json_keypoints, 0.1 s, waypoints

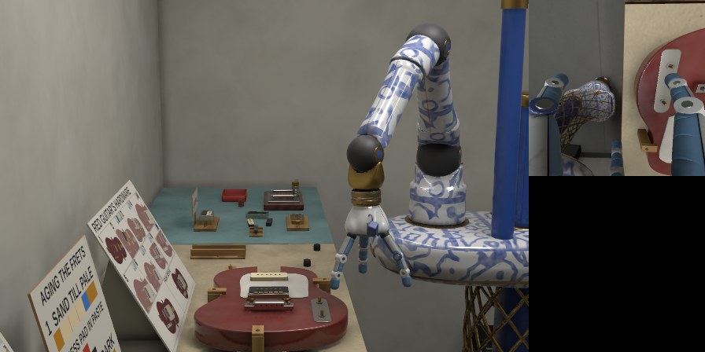R 285 393 116, -3 8 -100, 87 -50 -6, 142, tips 0 -82 147, 71 41 147, -71 41 147. Base. Camera 484 1850 600, 1 -98 -19, -100 -1 -1
{"arm": {"points": [288.8, 383.7, 235.2, 215.4, 433.4, 120.7, 355.6, 352.8, 110.5], "thumb": [0.0, -82.2, 146.5], "index": [71.0, 40.5, 147.1], "middle": [-71.0, 41.2, 147.1]}, "base": [0.0, 0.0, 0.000]}

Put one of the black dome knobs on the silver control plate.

{"arm": {"points": [290.8, 375.6, 233.9, 217.4, 425.4, 119.4, 357.7, 344.8, 109.2], "thumb": [0.0, -80.2, 146.5], "index": [70.0, 40.5, 146.1], "middle": [-70.0, 40.2, 146.1]}, "base": [-0.2, 0.3, 0.000]}
